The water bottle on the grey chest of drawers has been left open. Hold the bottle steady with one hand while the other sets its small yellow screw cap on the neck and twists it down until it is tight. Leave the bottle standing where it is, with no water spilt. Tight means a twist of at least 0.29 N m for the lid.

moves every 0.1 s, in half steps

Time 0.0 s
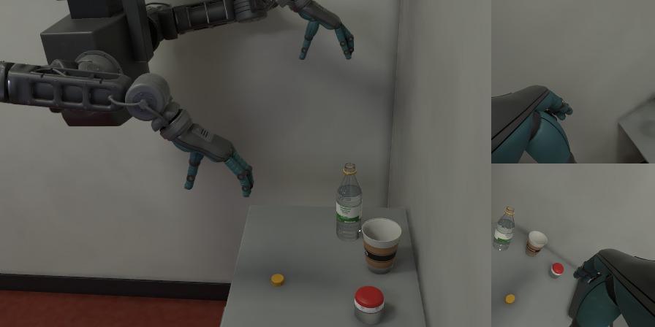C530 R471644477501600500599499485096t515488623i521606624m504606625r487607622e358584487 L538625592500600500401500515096t515512623i521394624m504394625r487393622e491610678

hold
hold
Ri501500500r500489501
Ri502500500m501500500r500458494
Ri502500500m502500500r502437467
Rm502500500r503451448
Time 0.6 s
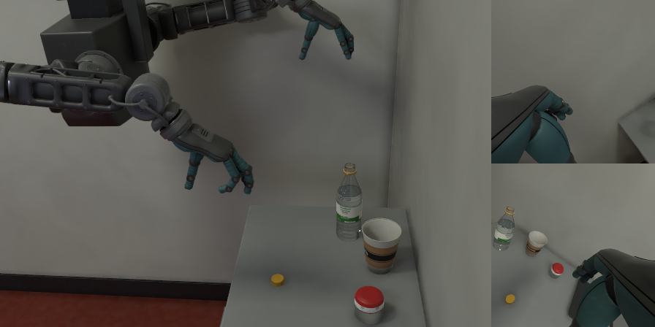C530 R471644477501600500599499485096t515488623i523605624m505606625r489549601e358584487 L538625592500600500401500515096t515512623i521394624m504394625r487393622e491610678

Rr502480459
Rr501497481
Rr500499493
Rt500501500i500499500m500499500r500500494
R501504501t500512501i500485501m500488500r500501496 L499500493
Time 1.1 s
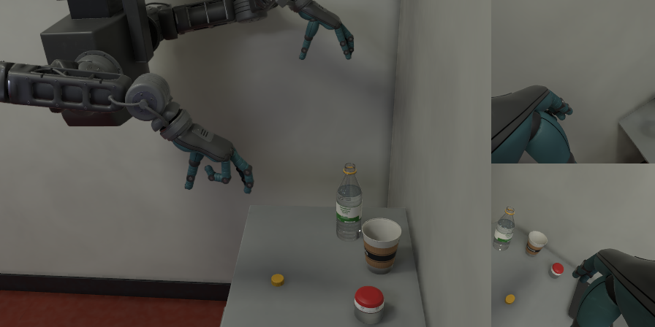C530 R471644477501600500599499485096t515488623i523605624m506606625r490539568e358584487 L538625592500600500401500515096t515512623i521394624m504394625r487393622e491610678

R503510506 L499500482
R507524510499498501500t500514501i501488500m500488500 L502510468493500501500
R511538514499496501500t500512500i501489500m500488500 L506524453483500502500
R518552522500492500500t500511500i500495500m500488500 L510540449473500503500
R523564525500486500500t500506500i500495500m500495500 L513550449467500503500
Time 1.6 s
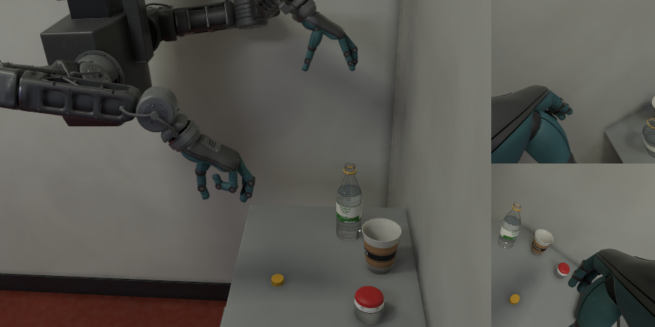C530 R474653481500600500599500489059t515510624i524584625m506584625r490540566e361585485 L539630581498599487401500515096t515512623i521394624m504394625r487393622e492614673

R528574526500484500500t500501500i500499500 L514562454463500505500
R530576526500484500500t500509500i500494500m500496500r500500499 L515572455463500505500
R530576526500486500500t500499500i500499500m500499500r500499500 L517582457463500505500e495570513
R530576524500486500500t500509499i499495500m500494499r500500499 L520586457463500505500
R530578524500486500500t500497500i500502500m501500500r500500501 L520592460463500505500
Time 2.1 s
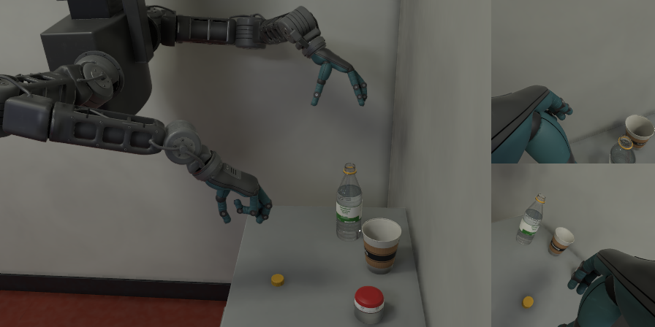C530 R482673487499600500600501503049t515516624i523579625m506580625r490540565e372595477 L543650568493589456401500515096t515512623i521394624m504394625r487393622e491632675

R530576524501486499500i500502500m500501500 L520596460463500505500
R530576524501486499500 L518598461463500505500
R532578522499486499500 L517598462463500505500e475574496
R532578522499486499500 L515598467463498505500e472570496
R532576522500486500500 L514596471463498505500
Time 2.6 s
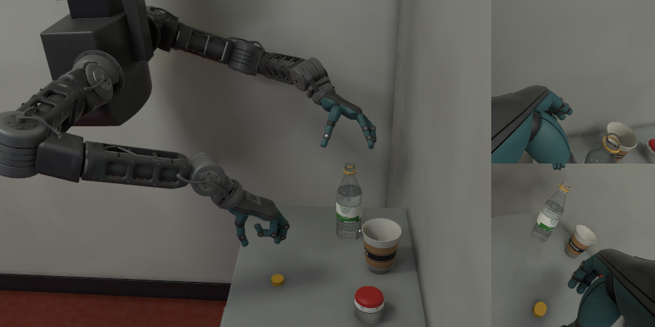C530 R491694493500600500599500516055t515512625i524582625m506582625r490540566e383612471 L547674557489570429401500515096t515512623i521394624m504394625r487393622e485652675

R529576519500484500500 L512592475463500505500
R529576519500482500500 L512584478463500505500
R526570516500482500500 L509576483466500505500
R522560515500484500500 L503570486469500505500
R514544509499488499500 L500556494477498502500e489516491
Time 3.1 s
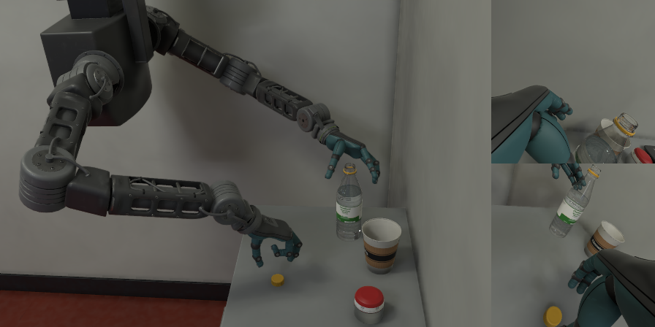C530 R497711497500600500595500530055t515512625i524582625m506582625r490540566e391632471 L549694551486545412401500515096t515512623i521394624m504394625r487393622e478665671

R507528504 L497540500487498501500e494508497
R504514502 L497522500
R503504500500500500500
L499500499
hold
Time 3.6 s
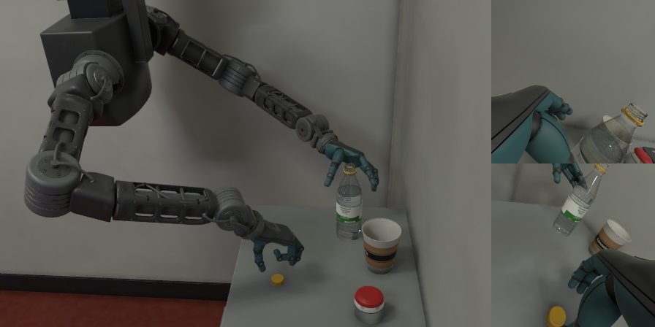C530 R498714498500600500595500532055t515512625i524582625m506582625r490540566e393635472 L548698551487542410401500515096t515512623i521394624m504394625r487393622e477666670

R500500500t500501500i500499500m500499500
R500506500t500505500i500498500m500498500r500500499 L499504496
R500516500t501513499i500494500m500494499r500500497 L495508489
R499530499t500505500i500495500m500495500r500500499 L489514477
R499544499t500505500m500497500 L488520467
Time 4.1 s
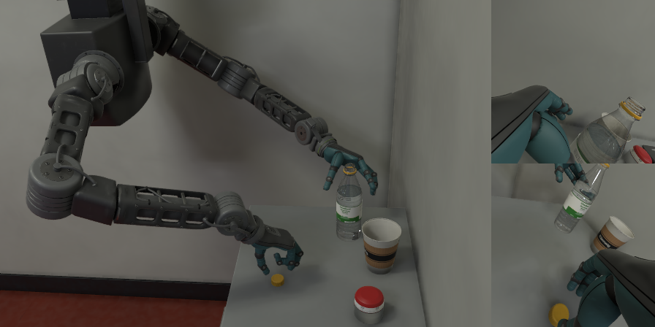C530 R498717498500600500595500532042t516520624i524577625m506577625r490540564e393637472 L547699549487542410401500515096t515512623i521394624m504394625r487393622e476667668

R500544500t501516497i499491499m500491499r500500499 L487524457
R500534500t500498500i500499500m500499500r500500501 L490526454
R501522499 L493522460
R499514499t499488501 L497514470
R497516500t498491501 L499510484500500500500
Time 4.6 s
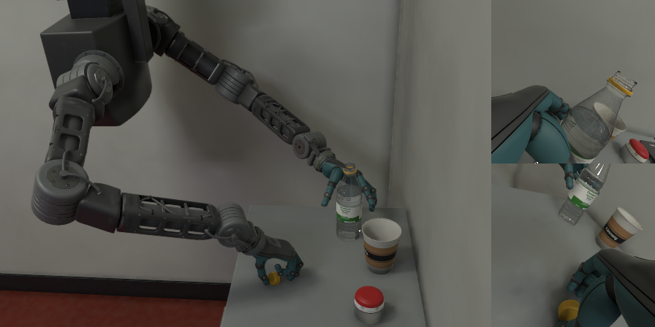C530 R498725497500600500595500532043t515517624i524575625m506575625r490540566e395641473 L545705538486542410401500515096t515512623i521394624m504394625r487393622e475666657

R500508503t499497500i500501500
Rt500501500
hold
Ri500502500
Ri500502500
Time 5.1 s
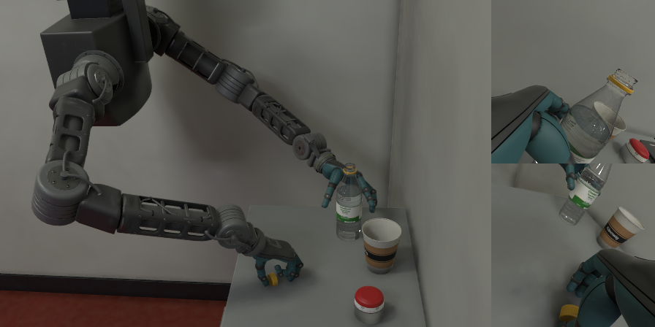C530 R498726497500600500595500532043t515517624i523575625m506576625r490540566e395641473 L545705538487542410401500515096t515512623i521394624m504394625r487393622e475665656

hold
Ri500502500
R500502500
R500504500
R500506500t500501500
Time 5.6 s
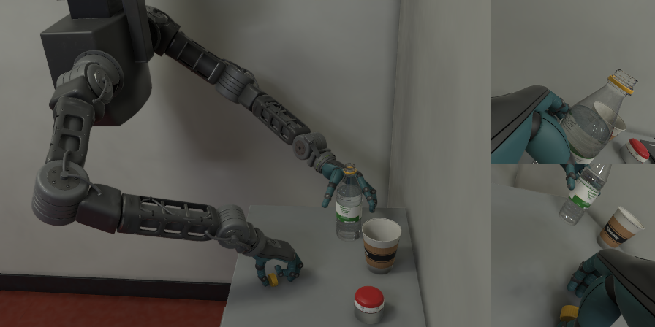C530 R498726497500600500595500532044t515517624i523576625m506576625r490540566e395641473 L545705538487542410401500515096t515512623i521394624m504394625r487393622e475665656

Ri501501501
hold
hold
R499506501
Rt499501500
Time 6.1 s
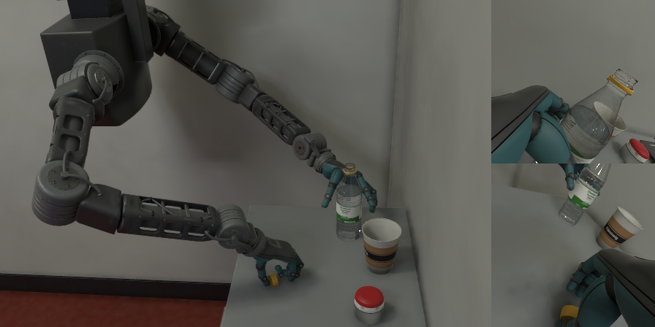C530 R498726497500600500595499532043t515517624i524575626m506576625r490540566e395642473 L545705538487542410401500515096t515512623i521394624m504394625r487393622e475665656

R497500500i500502500
R496490496
R499482493
R502478490t500499500i499500500
R503482494i500499500
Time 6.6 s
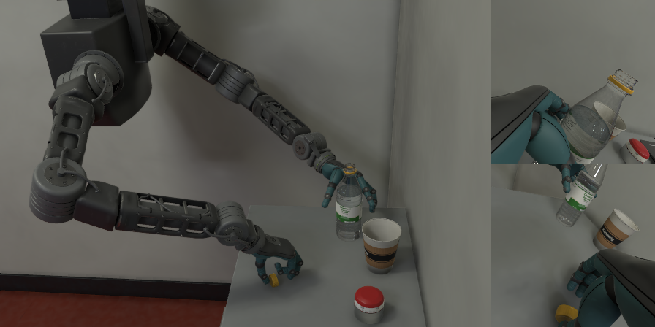C530 R498722496500600500595500532043t515518624i524577626m506576625r490540566e394640473 L545705538487542410401500515096t515512623i521394624m504394625r487393622e475665656

R504490499i500499500
R507496502
R508498503
R510496505
R513494505
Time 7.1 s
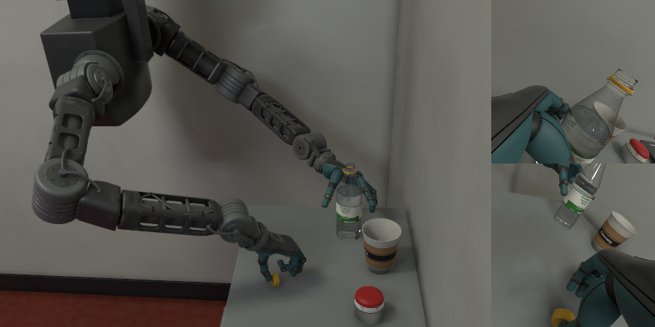C530 R500721496500600500595500532043t514518624i524576626m506576625r490540566e395640473 L545705538487542410401500515096t515512623i521394624m504394625r487393622e475665656

R514494506
R514494506
R514496506
R514496503t501499500i500501500m500502500
R511492503t501498500
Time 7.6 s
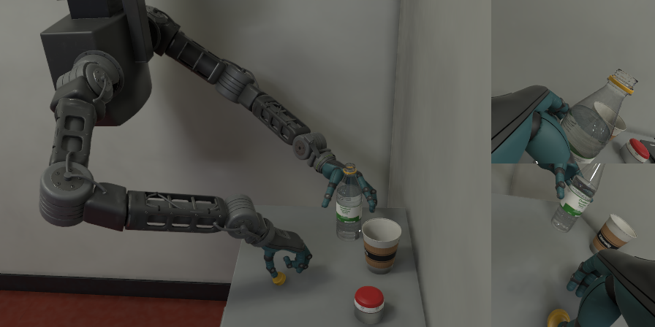C530 R504720498500600500595500532044t515517624i524577626m506577625r490540566e397643474 L545705538487542410401500515096t515512623i521394624m504394625r487393622e475665656

R506484503t500499500
R497478500t500496500i500503500m500503500
R489474497t500499500i500501500m500501500
R482478495t500496500i500504500m500504500
R482484495
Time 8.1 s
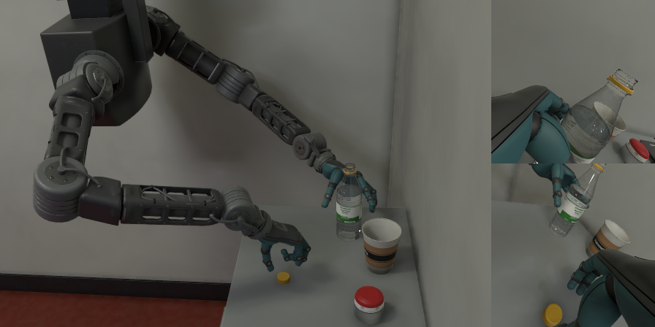C530 R502714497500600500595500532052t515513624i524580626m506581625r490540566e396639473 L545705538487542410401500515096t515512623i521394624m504394625r487393622e475665656

R487492495
hold
L500500500
hold
Rt500502500i500499500m500499500
R500506503t500505500i500498500
R503516506t501510499i499496499m500496499r500500498
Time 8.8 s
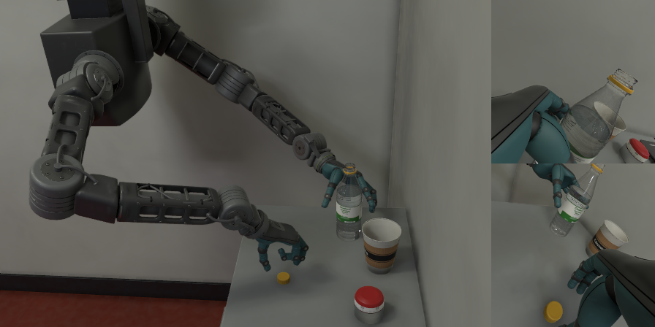C530 R501714497500600500595500532052t515514624i524581626m506581625r490540566e394637472 L545705538487542410401500515096t515512623i521394624m504394625r487393622e475666656

R505532509t500504500i500495500m500495500r500500501
R507548510r500500501
R503550509t500509499i500495500m500496500r500501500
R501538504t500501500i500499500m500500501r500501500
R500524500t500497500m500500501r500500501
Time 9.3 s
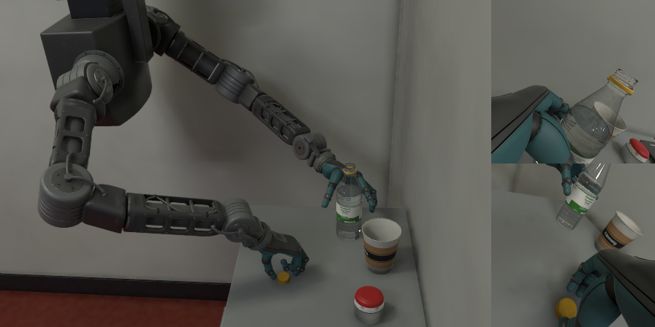C530 R502724499500600500595500532036t515523624i524574625m506576625r490541566e397644474 L545705538487542410401500515096t515512623i521394624m504394625r487393622e475666656

R501516499r500499501
R500510500i500501500
hold
Rm500501500
hold
Rt500501500i500499500m500499500 Lt500499500i500501500m500501500r500501500
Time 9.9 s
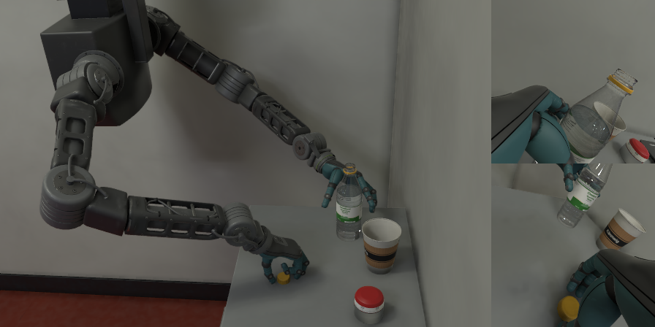C530 R502726499501600500595499532043t515518624i524575625m506575625r490540567e397645474 L545705538487542410401500515096t515512623i521394624m504394625r487393622e475666656

R499502499t500505500i500495500m500495500 Lt500496501i500505501m500505500r500505500
R499500499 L500500500t500495501i500507501r500505500
Rt500504500i500495500m500495500 Lt500492501i500507501m500505500r500505500
Rt500503500i500495500m500495500 L500500497i500506500m500505500r500505500
R500500500t500503500i500495500m500495500 Lt500495500i500505500m500505500r500505500
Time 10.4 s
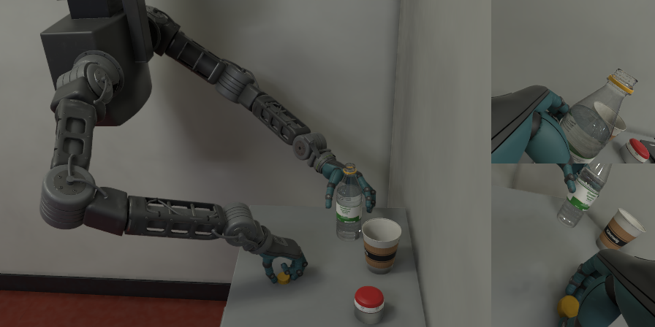C530 R502726499500600500595500532030t515523624i524569625m506568625r490540567e397645474 L545705538487542410401500515084t515503625i521405626m504402625r488401622e475665656

Rt500503500i500495500m500495500 Lt500496500i500504500m500505500r500505500
Rt500504500i500495500m500495500 Lt500495500i500505500m500505500r500505500
Rt500499500i500494500m500501500 Lt500495500m500505500r500505500
Rt500502500i500499500m500499500 Lt500495500i500504500m500505500r500505500
Rt500508499i499498499m500497499r500500498 Lt500495500i500505500m500505500r500505500
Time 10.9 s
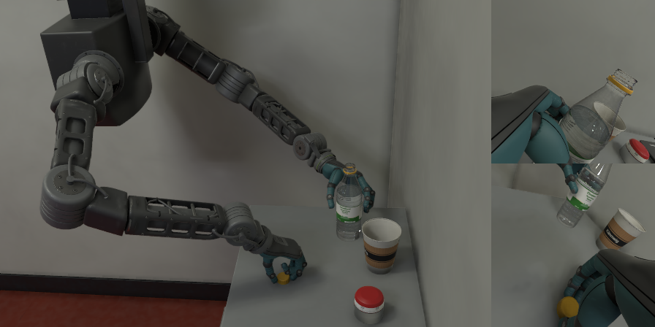C530 R502725499500600500595500532027t515523625i524565626m506566626r490540566e397645474 L545705538487542410401500515070t515496624i521412625m504409625r488409622e475665656

R499494501500498500500t501514497i499496498m500494498r500500497 Lt500496500m500505500r500505500
R500486503t501514496i499494498m500494497r500500497 Lt500496500i500505500m500505500r500505500
R507468507500494500500t501514497i499492498m500492497r500500497 Lt500496500i500505500m500505500r500505500
R514450512500488500500r500500497 Lt500496500i501500500m500505500r500505500
R522428520500480500500r500500497 Lt500496500i500499500m500505500r500505500
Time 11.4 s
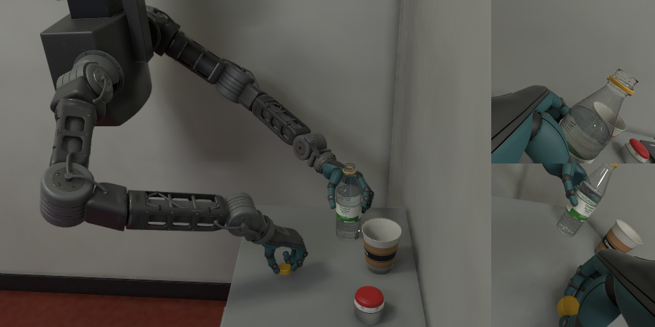C530 R503718501500600500593500538024t515525624i524564625m506564625r490540561e397643474 L545705538487542410401500515060t515491624i521416625m504416625r488417622e475665656

R529414528500476500500r500500497 Lt500497500i500502500m499500500r500505500
R537406536500472500500 Lt500492500i500505500m500501500r500501500
R541406538500472500500r500501497 Lt500486499i500508499m500502499r500501500
R544408541500474500500 Lm500503499
R547410541501476501500 Lt500486499i500507500m500504500r500502500
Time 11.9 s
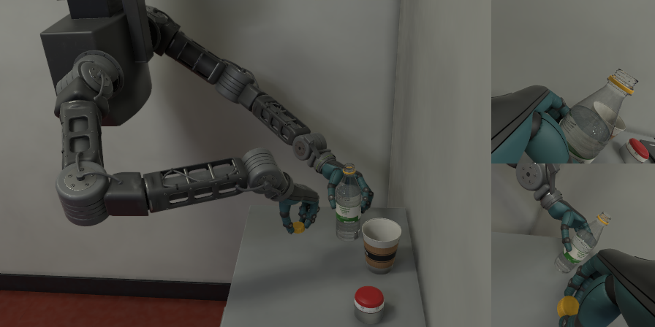C530 R513694510500600500581500559024t515525625i524564625m506564625r490541557e406644475 L545705538487542410401500515056t515489624i521418625m504417625r488418622e475665656

R550414544501476501500i499494498r500501499 Lm500504500
R552416547500476500500 Li499507500
R555422550500476500500e584500531 L500500500r500502500
R561426553500476500500t502514496m500494498r500501499e589492537
R565434557500474500500
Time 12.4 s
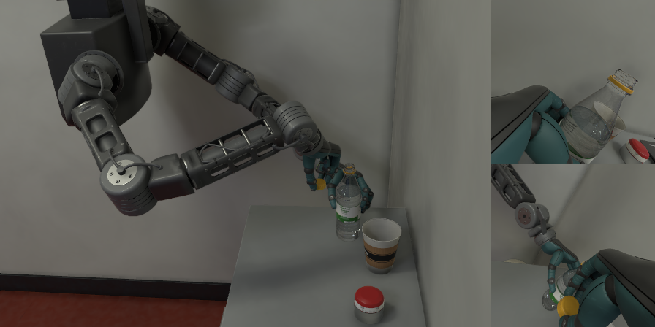C530 R528673523500600500566500575024t515525624i524564625m507564625r490542556e427646483 L545705538487542410401500515055t515488625i521419626m504418625r488419622e475665655

R569444561500474500500
R572462562500476500500
R569478559499480499500
R555494547499488499500
R536502529500494500500
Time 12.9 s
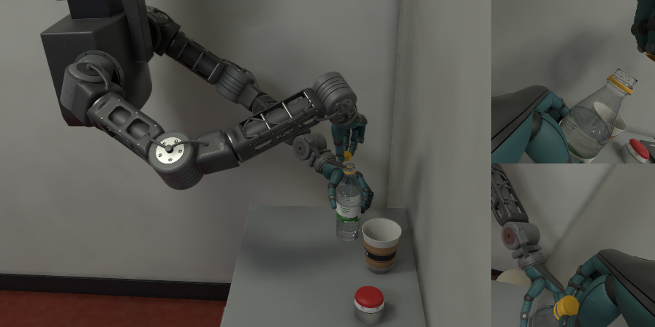C530 R544666537500600500552500585024t516525624i524565625m507565625r490543556e449642498 L545705538487542410401500515055t515488625i521419626m504418625r488419622e475665655

R519506515
hold
hold
hold
R501508499
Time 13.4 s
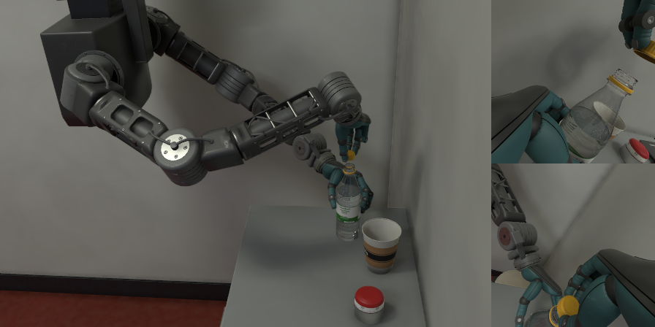C530 R546667538500600500552500586024t516525624i524565625m507565625r490543556e452642501 L545705538487542410401500515055t515488625i521419626m504418625r488419622e475665656

R503516500
R503524500
R503526500
R503522500
R501516501
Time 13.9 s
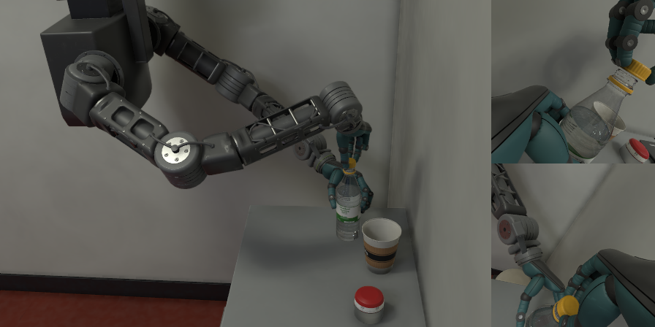C530 R546672538500600500552500586024t516525624i524565625m507565625r490543556e451644501 L545705538487542410401500515055t515488625i521419626m504418625r488419622e475665656

R500514500
R500512500
hold
R500502500m499493498
hold
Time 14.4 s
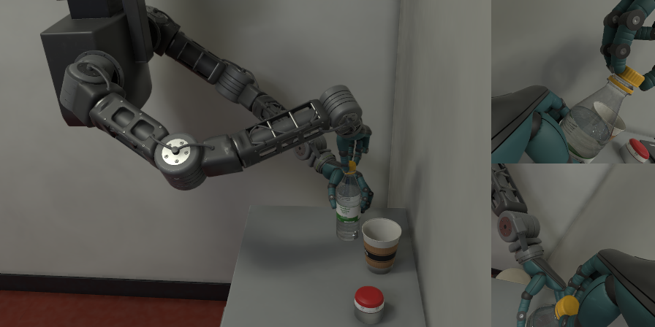C530 R546674538500600500552500586024t516525624i524565625m506564625r490543556e451645502 L545705538487542410401500515055t515488625i521419626m504418625r488419622e475665656

hold
R500500500500520500500t502520495i498490498m500490497 Lt500480497i500510499m500505499r500503500
R500502500500540500500t502523494i498488497m500489496 Lt500477496i500512498m500506499
R499502499499560499500t502523493 Lt501475496i500514498m500508499r500504499
R499502499499576499500t502523493
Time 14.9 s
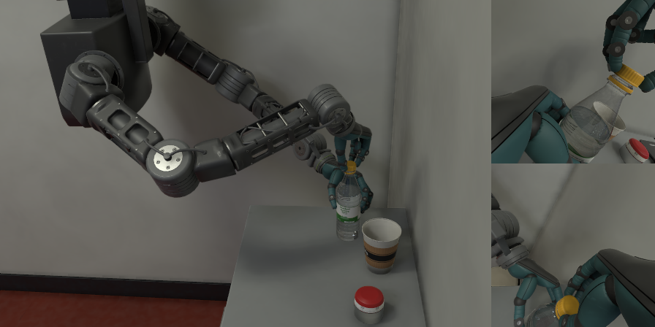C530 R547674538500600500576500565023t516526624i524564626m506564626r490543556e447646498 L545705538486542410401500515052t515487624i521420625m504419625r487420621e475665656

R499502499500588500500
R499502501500594500500e486498485
R499502501500598500500
R500502500500598500500
R501502501500598500500
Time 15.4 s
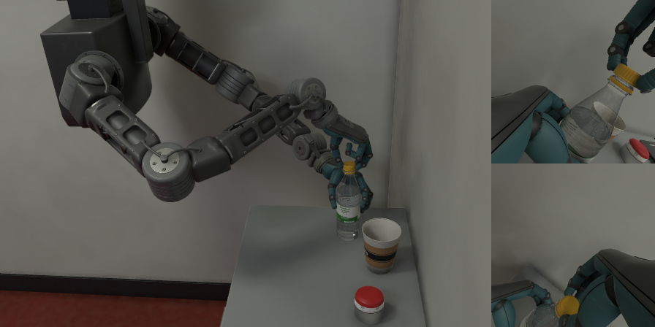C530 R546674538500600500599500486023t516526624i524564626m506564626r490543556e445647496 L545705538487542410401500515052t515487624i521421625m504420625r487420621e475666656

R501502501500598500500
R499500501500600500500
R500500500500600500500
R501500501500598500500e554492572
R501500501499596501500
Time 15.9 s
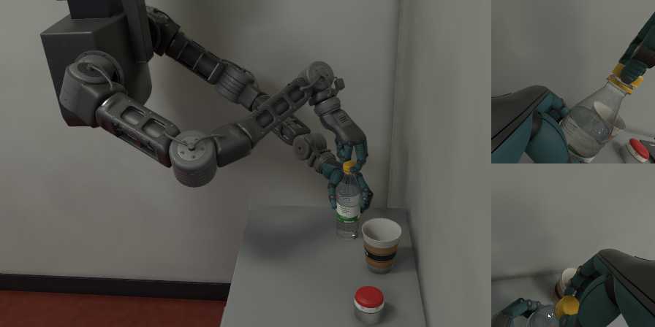C530 R546675538501600500552500415023t516526624i524564626m506564626r490543556e456649510 L545705538487542410401500515052t516487624i521421625m504420625r487420621e475665656

R500500503499586501500e546478569
R500502506500572503500e541444544
R500502503501566501500e539406524
R500502497500568500500e536398529
R499502499500570500500e535412549
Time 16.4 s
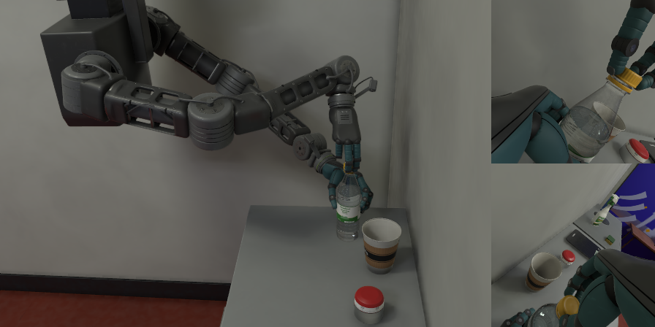C530 R546675538500600500489500401023t515526624i524564626m506564626r490543556e467632522 L545705538487542410401500515052t516487624i521421625m504420625r487420621e475665656

R500500500500558500500e525438553 Le503496500
R500500500500542500500t501518495i498491497m500491496e517462544
R500500500500522500500t500506499i499497499m500497499
Rt500499500i500501500m500501500
R500500500503502500500t500497500i500503500m500503500 Lt499476496r501503500
